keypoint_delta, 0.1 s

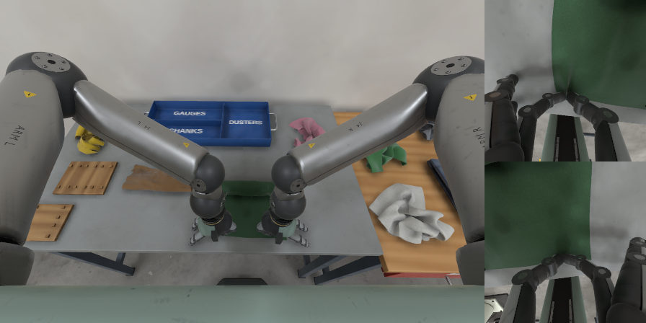R 96 650 190, -1 100 0, 99 1 -12, 0, tips 0 -10 142, 23 98 134, 0 3 142, -23 98 133. L -71 649 191, 2 100 -1, 100 -2 8, 0, tips 0 11 143, 23 -79 144, 0 -6 143, -23 -86 142. Base. Head 0 54. Camera 665, 0 81 58, 100 0 0

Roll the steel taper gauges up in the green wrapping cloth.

R499500501500499500500499500t500508497i500493505m500490494r500494505 L501501500t500489496i500501500m500512495r500505503 B500500500 E499500
